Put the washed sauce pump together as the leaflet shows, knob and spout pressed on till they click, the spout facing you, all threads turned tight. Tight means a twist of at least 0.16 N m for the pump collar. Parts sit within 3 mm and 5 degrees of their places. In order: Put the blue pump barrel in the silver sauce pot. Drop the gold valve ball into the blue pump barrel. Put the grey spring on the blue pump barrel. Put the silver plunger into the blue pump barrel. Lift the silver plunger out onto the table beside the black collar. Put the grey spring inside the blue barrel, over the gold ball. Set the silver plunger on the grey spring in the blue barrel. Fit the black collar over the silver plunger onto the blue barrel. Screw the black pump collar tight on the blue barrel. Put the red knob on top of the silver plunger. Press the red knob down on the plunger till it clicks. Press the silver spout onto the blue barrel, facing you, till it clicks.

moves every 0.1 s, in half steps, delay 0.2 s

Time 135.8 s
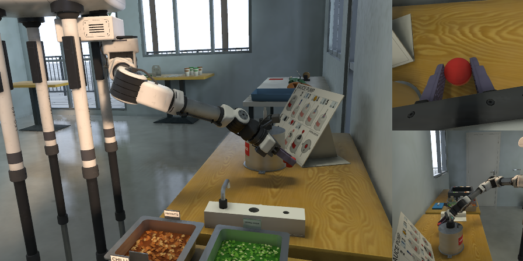C514 R575594520577564499499500400040e450524495

R494404554e500436500
R490408563e507442505
R487416569e507448505
R482426574e509456508
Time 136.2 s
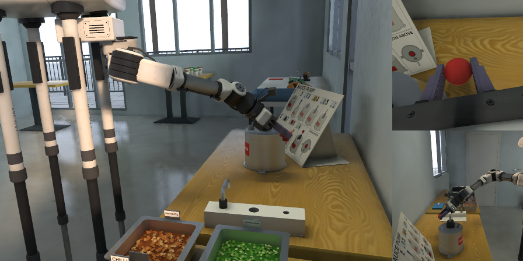C514 R574574529577564499499500400040e450510494

R479424577e514456511
R474432583e514460511
R471438584500502500500e518464512
R471452578e522474512
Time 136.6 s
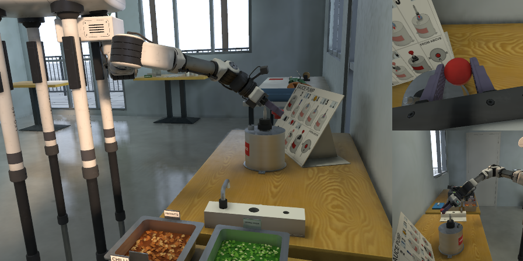C514 R570558544577563499499500400040e452500496

R473466568e520480510
R478486549e517492507
R486504532e512502502
R493508517
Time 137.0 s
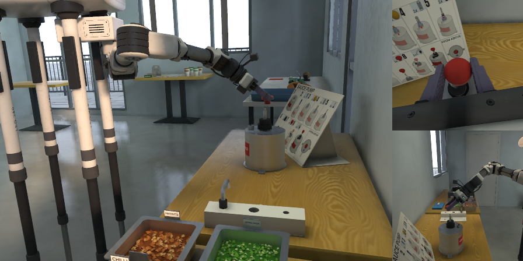C514 R565549559577563498498500400040e456494498

hold
hold
hold
R502510500
R506518501
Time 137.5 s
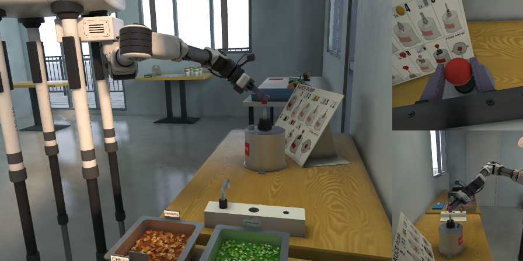C514 R563550562577563498498500400040e458494499

R506520501
R502518500
R498520500
R498522500
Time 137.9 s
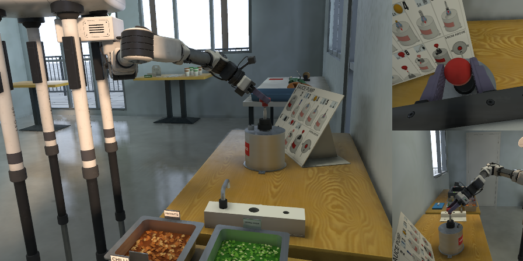C514 R564552563577563498498500400040e459497498

R500524500
R500524500
R500524500501500506500
hold
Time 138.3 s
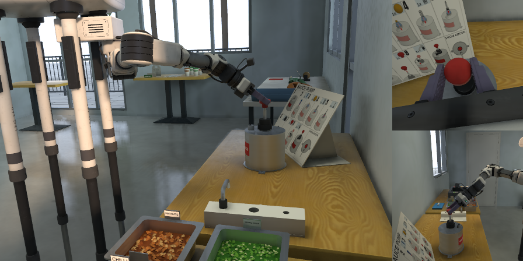C514 R564553563579562498498500400040e459499498

hold
R500508500
R500494500
R502482500e501470506
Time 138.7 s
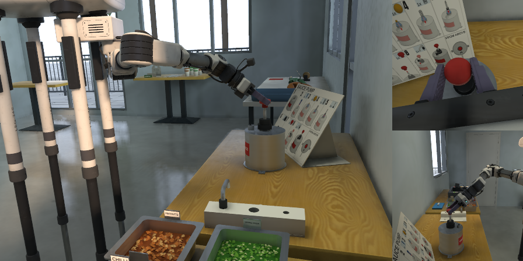C514 R564553563579562499498500400040e459499498

R500474502
R498482502
R500494500
hold
